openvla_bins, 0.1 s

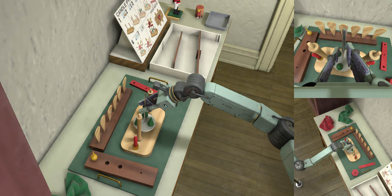R -11 37 1264, -74 33 59, 19 -74 65, 21. Base. Camera 1910, 3 -66 -75

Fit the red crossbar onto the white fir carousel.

133 126 124 128 128 128 45 128 128 128
